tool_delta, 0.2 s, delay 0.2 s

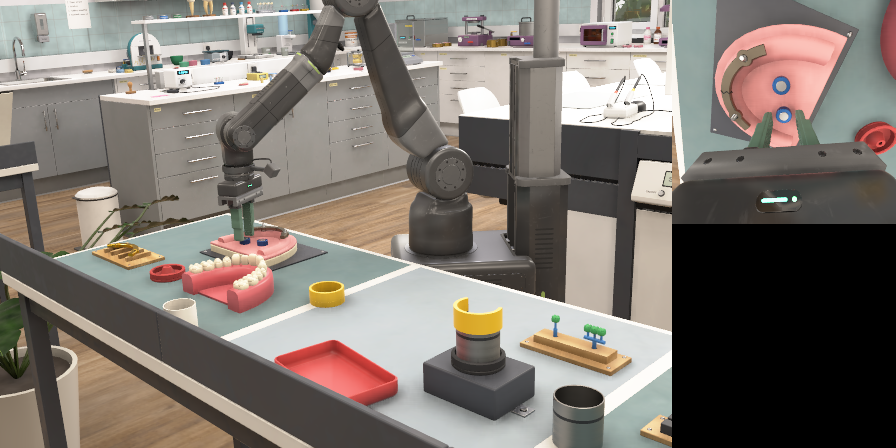R -225 465 1626, 0 100 -1, -41 -1 -91, 33. Base. Camera 515, -1 27 96, 100 5 0

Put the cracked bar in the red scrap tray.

R525468471500500527500 B500500500
